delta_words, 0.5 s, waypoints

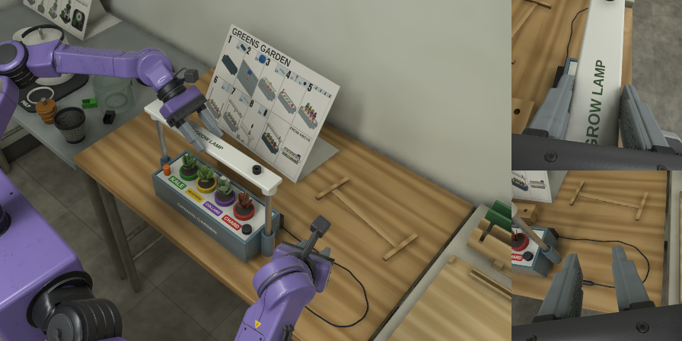R 105 825 565, 32 62 72, 91 0 -40, 32. L -112 858 901, 60 60 -53, -67 1 -75, 48. Base. Camera 1133, 0 73 68, 100 0 0

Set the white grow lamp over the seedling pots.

R right 0 L down 9 close 10 B500500500
